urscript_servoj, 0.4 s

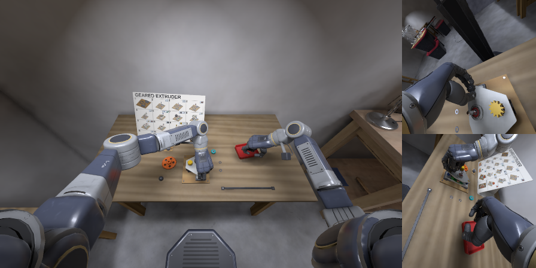R joints 62 45 -68 80 75 -82 -65, 481 -252 127, 0 0 -100, 34 94 0, 10, tips 17 29 107, 18 65 108, 6 43 74, -10 40 66, -21 39 60. L joints 2 64 -91 47 102 -92 -124, 412 2 69, -1 0 -100, 98 21 -1, 17, tips 15 -29 124, 23 -62 125, 6 -61 125, -10 -43 56, -22 -42 51. Torso joints 716. Base. Head 0 50. Camera 111 -1 733, 64 0 -77, 0 -100 0
servoj([1.0835, 0.7898, -1.1871, 1.3934, 1.3110, -1.4305, -1.1411]) # right
rq_move(229) # right
set_thumb([0.017, 0.029, 0.107]) # right
set_index([0.018, 0.065, 0.108]) # right
set_middle([0.006, 0.043, 0.074]) # right
set_ring([-0.010, 0.040, 0.066]) # right
set_little([-0.021, 0.039, 0.060]) # right
servoj([0.0374, 1.1108, -1.5837, 0.8270, 1.7852, -1.6033, -2.1598]) # left
rq_move(209) # left
set_thumb([0.015, -0.029, 0.124]) # left
set_index([0.023, -0.062, 0.125]) # left
set_middle([0.006, -0.061, 0.125]) # left
set_ring([-0.010, -0.043, 0.056]) # left
set_little([-0.022, -0.042, 0.051]) # left
set_torso([0.716])
set_base([0.000, 0.000, 0.0000])
set_head([-0.0002, 0.8727])

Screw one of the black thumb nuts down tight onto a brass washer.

servoj([1.0833, 0.7899, -1.1869, 1.3925, 1.3113, -1.4305, -1.1415]) # right
set_ring([-0.010, 0.040, 0.065]) # right
servoj([0.0457, 1.1084, -1.5802, 0.8336, 1.7854, -1.5969, -2.1404]) # left
rq_move(205) # left
set_thumb([0.015, -0.027, 0.124]) # left
set_index([0.023, -0.063, 0.125]) # left
set_middle([0.006, -0.063, 0.125]) # left
set_little([-0.021, -0.042, 0.051]) # left
set_base([0.000, 0.000, -0.0001])
